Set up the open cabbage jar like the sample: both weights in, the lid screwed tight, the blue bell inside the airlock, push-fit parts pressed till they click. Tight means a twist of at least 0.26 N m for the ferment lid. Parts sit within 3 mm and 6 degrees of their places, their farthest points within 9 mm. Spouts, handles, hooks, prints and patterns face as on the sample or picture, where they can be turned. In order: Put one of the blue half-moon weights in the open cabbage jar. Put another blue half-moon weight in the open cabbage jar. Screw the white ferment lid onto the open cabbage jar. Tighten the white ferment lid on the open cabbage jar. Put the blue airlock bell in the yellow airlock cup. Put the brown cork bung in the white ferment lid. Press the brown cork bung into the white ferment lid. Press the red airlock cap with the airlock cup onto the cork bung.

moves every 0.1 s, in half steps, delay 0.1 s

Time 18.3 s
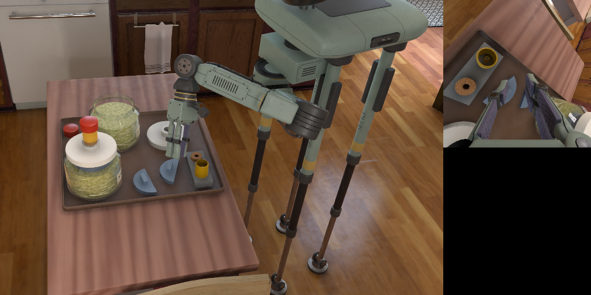C539 R488740533493584447426460446033e573699528

R480520516482574449500e465486503
R483520515487566452500e469488502
R485518511490556459500e475492501
R488516510494546468500e479498502
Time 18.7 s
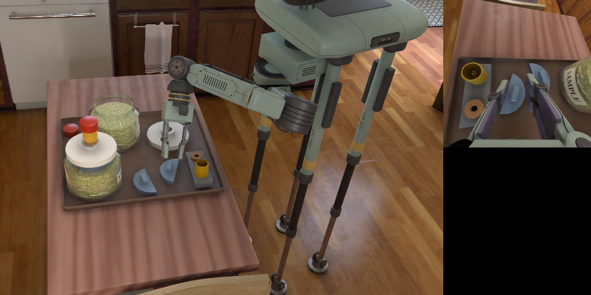C539 R484744536494581441402485488033e568697528

R490514508497532477500e488500500
R495508505499520485500
R498504502
R500500500500502498500
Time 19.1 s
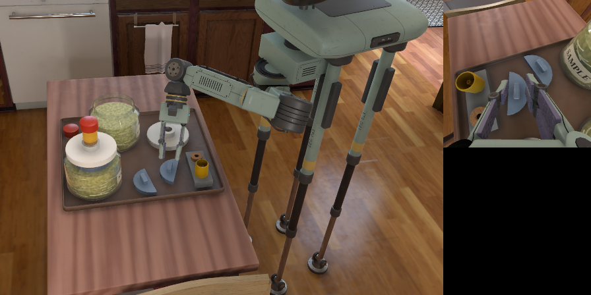C539 R483747537494580440400500510033e564696528

R500500500
hold
R500502500500500502496
R500510500
R500518500
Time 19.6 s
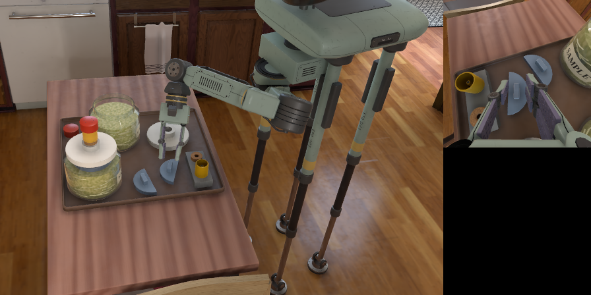C539 R483747537494580440401500510029e564697528

R500526500
R500532500
R500528500
R500520502
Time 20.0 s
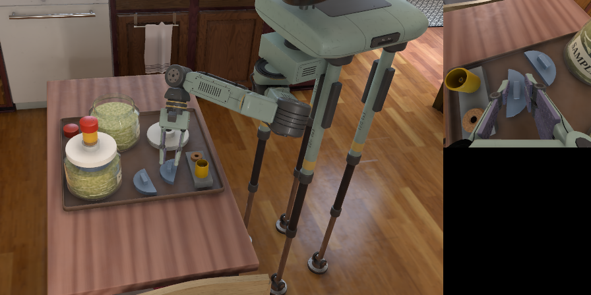C539 R483753537494580440400500510029e564699527

hold
R500502500
hold
R500500500500500500471
hold
